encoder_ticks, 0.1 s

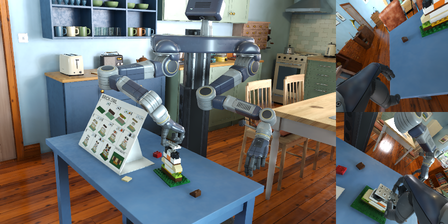R joints 65 81 -100 92 118 -76 -88, 393 -228 142, 0 -1 -100, -32 95 -1, 16, tips 18 25 107, 18 67 108, 6 45 62, -10 42 56, -22 42 51. L joints -60 61 104 96 -22 -79 -91, 483 96 57, 0 1 -100, -75 67 0, 47, tips 15 -16 124, 24 -77 125, 6 -77 125, -10 -40 66, -21 -39 60. Torso joints 561. Base. Camera 1565 -470 641, -94 18 -28, 17 98 3
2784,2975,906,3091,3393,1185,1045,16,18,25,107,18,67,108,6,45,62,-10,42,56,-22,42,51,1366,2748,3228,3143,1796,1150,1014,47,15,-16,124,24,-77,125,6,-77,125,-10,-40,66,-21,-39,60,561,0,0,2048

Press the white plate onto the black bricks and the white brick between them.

2783,2974,904,3091,3392,1187,1046,1,18,36,102,19,55,103,6,45,63,-11,42,57,-22,42,51,1365,2747,3229,3142,1797,1151,1014,47,15,-15,124,24,-77,125,6,-78,125,-10,-40,66,-21,-39,59,561,0,0,2048
